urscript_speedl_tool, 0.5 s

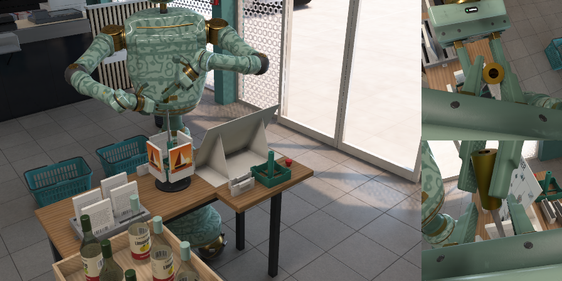R -199 644 1582, 75 33 57, 60 1 -80, 42. L -202 596 1577, -78 62 -8, -11 -2 99, 23. Base. Camera 1772, -2 46 89, 100 3 0

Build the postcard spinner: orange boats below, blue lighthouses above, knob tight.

speedl(in_tool([-0.004, -0.005, -0.098, -0.16, -0.06, 0.06]), a=5) # right
rq_move(157) # right
speedl(in_tool([0.003, -0.001, 0.008, 0.00, -0.29, 0.00]), a=5) # left
rq_move(214) # left
set_base([0.000, 0.000, 0.000])
